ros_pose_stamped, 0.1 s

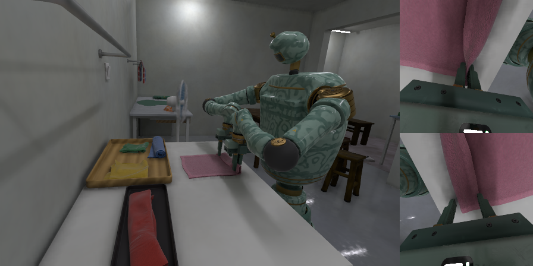R 327 -91 23, 7 1 -100, 100 1 7, 50. L 332 67 19, 1 -1 -100, -100 -1 -1, 7. Base. Camera 686 835 386, -23 -94 -26, -97 22 6
right_pose: {position: {x: 0.3269, y: -0.0915, z: 0.0225}, orientation: {x: 0.704, y: 0.709, z: 0.030, w: 0.022}}
right_gripper: {position: 0.0497}
left_pose: {position: {x: 0.3321, y: 0.0674, z: 0.0195}, orientation: {x: 0.710, y: -0.704, z: 0.007, w: 0.000}}
left_gripper: {position: 0.0067}
base: {forward: 0.0000, left: 0.0000, turn_left: 0.000}

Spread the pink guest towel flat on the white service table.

right_pose: {position: {x: 0.3276, y: -0.0915, z: 0.0206}, orientation: {x: 0.704, y: 0.709, z: 0.031, w: 0.023}}
right_gripper: {position: 0.0470}
left_pose: {position: {x: 0.3321, y: 0.0675, z: 0.0194}, orientation: {x: 0.710, y: -0.704, z: 0.007, w: -0.001}}
left_gripper: {position: 0.0070}
base: {forward: -0.0001, left: 0.0000, turn_left: 0.000}
